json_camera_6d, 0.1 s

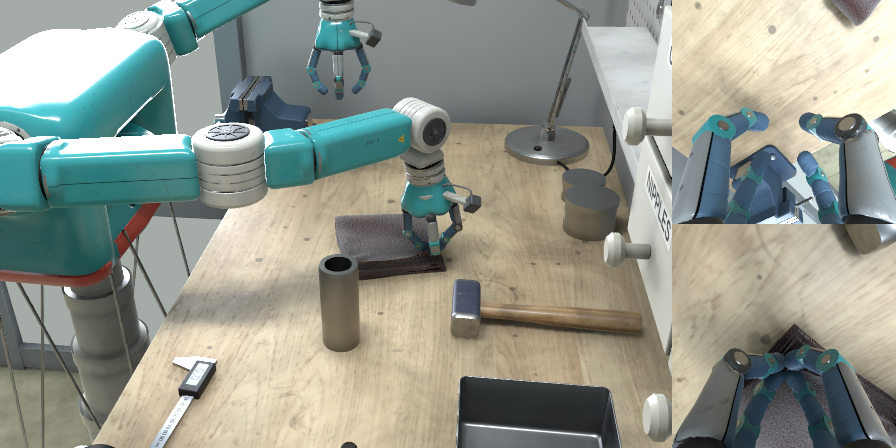R 156 34 1258, 17 83 53, -99 13 11, 3, tips 0 -8 120, 9 0 120, 0 9 120, -7 0 119. L 6 -244 1414, 4 87 50, -1 50 -87, 40, tips 0 27 123, 27 0 123, 0 -27 123, -27 0 123. Camera 696, -4 -87 -50
{"right": {"position": [0.156, 0.034, 1.258], "rotation": [-0.020, 0.538, -0.843, -0.986, 0.129, 0.106], "gripper": 0.003, "thumb": [0.000, -0.008, 0.120], "index": [0.009, 0.000, 0.120], "middle": [0.000, 0.009, 0.120], "ring": [-0.007, 0.000, 0.119]}, "left": {"position": [0.006, -0.244, 1.414], "rotation": [0.999, -0.024, -0.030, -0.015, 0.498, -0.867], "gripper": 0.040, "thumb": [0.000, 0.027, 0.123], "index": [0.027, 0.000, 0.123], "middle": [0.000, -0.027, 0.123], "ring": [-0.027, 0.000, 0.123]}}

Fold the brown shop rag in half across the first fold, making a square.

{"right": {"position": [0.157, 0.034, 1.258], "rotation": [-0.020, 0.538, -0.843, -0.986, 0.130, 0.107], "gripper": 0.021, "thumb": [0.000, -0.025, 0.123], "index": [0.024, 0.000, 0.123], "middle": [0.000, 0.024, 0.123], "ring": [-0.025, 0.000, 0.123]}, "left": {"position": [0.006, -0.244, 1.414], "rotation": [0.999, -0.024, -0.031, -0.015, 0.498, -0.867], "gripper": 0.040, "thumb": [0.000, 0.027, 0.123], "index": [0.027, 0.000, 0.123], "middle": [0.000, -0.027, 0.123], "ring": [-0.027, 0.000, 0.123]}}
